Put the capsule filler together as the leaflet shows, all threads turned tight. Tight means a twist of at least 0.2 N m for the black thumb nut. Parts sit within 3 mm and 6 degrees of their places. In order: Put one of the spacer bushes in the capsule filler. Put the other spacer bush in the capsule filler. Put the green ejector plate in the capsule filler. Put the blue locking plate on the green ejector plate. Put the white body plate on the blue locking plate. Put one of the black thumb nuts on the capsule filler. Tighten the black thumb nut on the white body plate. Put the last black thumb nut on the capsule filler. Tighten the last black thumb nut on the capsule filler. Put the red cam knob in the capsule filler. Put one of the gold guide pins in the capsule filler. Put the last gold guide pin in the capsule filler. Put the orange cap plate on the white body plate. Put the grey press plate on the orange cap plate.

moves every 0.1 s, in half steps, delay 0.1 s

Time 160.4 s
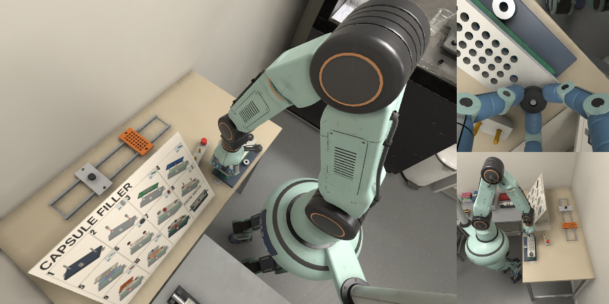C561 R519682336500600500451500413021t500482646i517509646m485510646e544541307

R500500500500620500500i489494495
R500500500500620500500
R501498498499618502500
R501498498499620502500
R498500499500618500500
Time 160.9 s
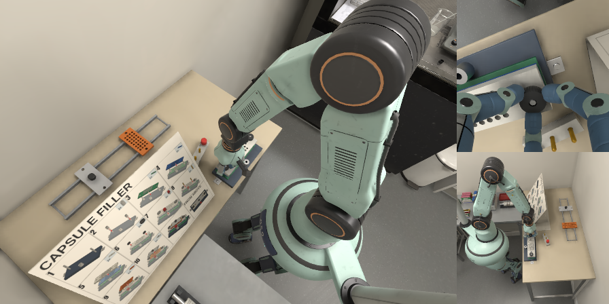C561 R519682336500600500400500505021t500482646i516510646m484510646e545541307

R498500499500618500500i489493495m510492495
R498500499500620500500
R498500499500620500500
R498500499500618500500
R498500499500620500500
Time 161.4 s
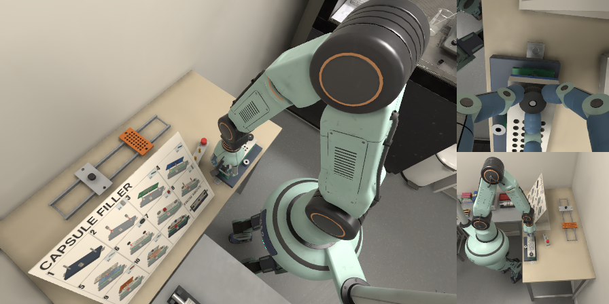C561 R519682336501600500460500592021t500482646i516510646m484509647e544541308

R498500499500620500500
R498500499502620501500
R500500500502620501500
R500500500499620502500
R498500499499620502500
